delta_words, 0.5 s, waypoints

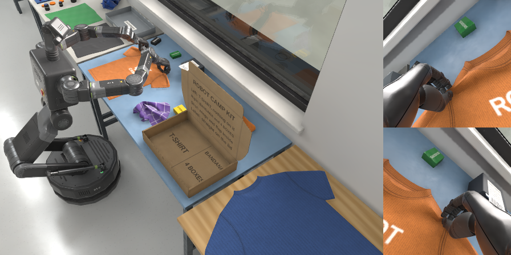R -184 1370 1777, 0 100 0, 82 0 57, 0, tips 16 47 121, 23 59 125, 4 57 124, -12 54 122, -28 56 109. L -332 1370 1991, 0 100 0, -82 0 -57, 0, tips 17 -46 121, 21 -60 125, 4 -57 124, -12 -54 122, -28 -56 109. Base. Camera 1385, 0 74 68, 100 -1 0

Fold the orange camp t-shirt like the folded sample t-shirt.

R up 19 away 1 tipaway 0t503522488i497483493m500493497r500500500l500500500 L up 19 away 1 tipaway 0t502478489i499519492m501506497r500501500l500501500 B500500500
